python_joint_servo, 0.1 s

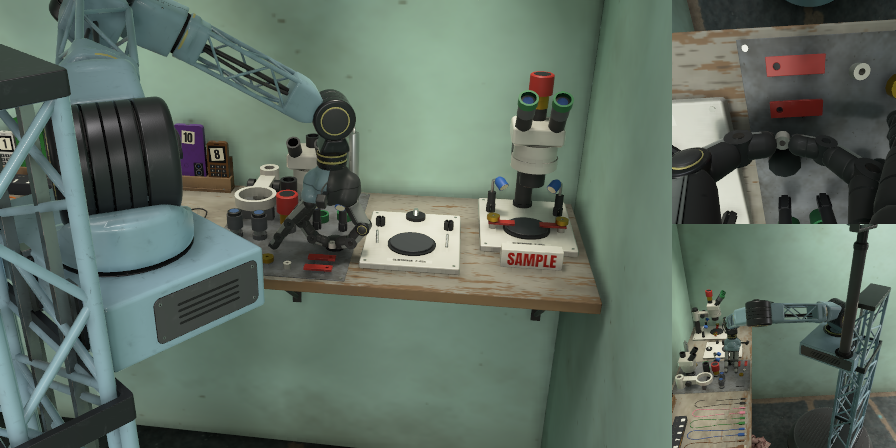R joints -68 75 -62 108 -97 -59 24, 628 251 23, 0 1 -100, -52 85 1, 11, tips 0 -20 157, 30 114 166, 0 15 160, -30 114 166. Torso joints 604. Base. Camera -305 -753 717, 62 66 -43, 73 -69 -1
arm.servo_j([-1.186, 1.302, -1.076, 1.890, -1.691, -1.035, 0.416])
arm.gripper.move(0.011)
arm.move_thumb(0.000, -0.020, 0.157)
arm.move_index(0.030, 0.114, 0.166)
arm.move_middle(0.000, 0.015, 0.160)
arm.move_ring(-0.030, 0.114, 0.166)
torso.move(0.604)
base.move(0.000, 0.000, 0.000)

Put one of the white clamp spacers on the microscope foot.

arm.servo_j([-1.146, 1.249, -1.115, 1.871, -1.773, -1.066, 0.205])
arm.gripper.move(0.000)
arm.move_thumb(0.000, -0.017, 0.156)
arm.move_index(0.030, 0.106, 0.171)
arm.move_middle(0.000, 0.010, 0.158)
arm.move_ring(-0.030, 0.106, 0.171)
